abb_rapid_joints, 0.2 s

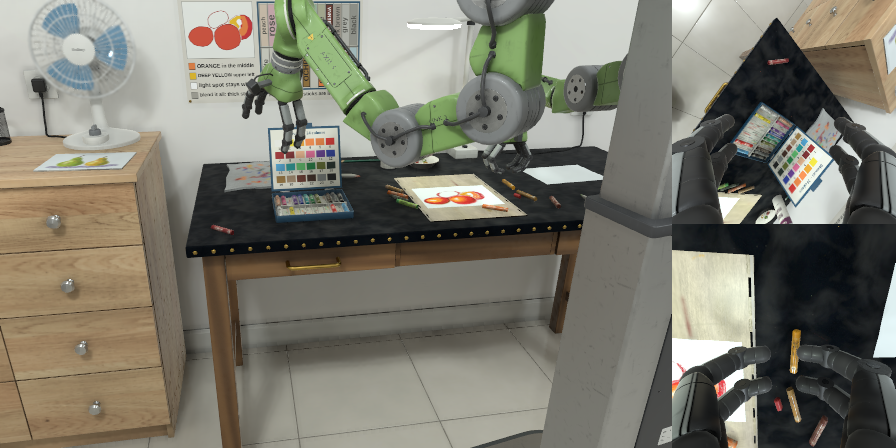R joints 6 27 33 30 35 -109 124, 632 -257 42, 2 0 -100, -10 -100 0, 25, tips 18 -20 130, 18 21 131, -18 20 131, -18 -21 131. L joints 31 -4 58 78 58 -136 -127, 529 435 245, 43 13 -89, 78 46 44, 112, tips 18 64 147, 18 -64 147, -18 -64 147, -18 64 147. Torso joints 689. Base. Camera -597 686 506, 87 -31 -39, -33 -94 0
T_ROB_R: MoveAbsJ [6.2,27.5,33.4,30.2,35.1,-109.2,124.5], vmax, fine, tool0;
T_ROB_R: g_MoveTo 24.9;
T_ROB_R: Set_thumb [18.4,-20.1,130.4];
T_ROB_R: Set_index [18.4,20.8,131.2];
T_ROB_R: Set_middle [-18.4,20.1,130.7];
T_ROB_R: Set_ring [-18.4,-21.3,130.9];
T_ROB_L: MoveAbsJ [31.3,-3.6,58.5,78.1,58.0,-136.2,-127.5], vmax, fine, tool0;
T_ROB_L: g_MoveTo 111.8;
T_ROB_L: Set_thumb [18.4,64.0,147.0];
T_ROB_L: Set_index [18.4,-63.9,147.1];
T_ROB_L: Set_middle [-18.4,-64.1,146.7];
T_ROB_L: Set_ring [-18.4,64.0,146.9];
Set_torso [688.8];
Set_base [0.0,0.0,0.0];

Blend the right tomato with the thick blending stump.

T_ROB_R: MoveAbsJ [2.9,21.6,38.4,34.5,37.0,-111.8,118.1], vmax, fine, tool0;
T_ROB_R: g_MoveTo 24.8;
T_ROB_R: Set_thumb [18.4,-20.3,130.3];
T_ROB_R: Set_index [18.4,20.8,130.2];
T_ROB_R: Set_middle [-18.4,20.2,130.6];
T_ROB_R: Set_ring [-18.4,-20.8,130.7];
T_ROB_L: MoveAbsJ [31.3,-3.5,58.4,78.1,57.9,-136.1,-127.5], vmax, fine, tool0;
T_ROB_L: g_MoveTo 111.6;
T_ROB_L: Set_thumb [18.4,63.9,147.0];
T_ROB_L: Set_index [18.4,-63.8,147.1];
T_ROB_L: Set_middle [-18.4,-63.6,146.7];
T_ROB_L: Set_ring [-18.4,64.2,146.8];
Set_base [0.0,-0.1,0.0];
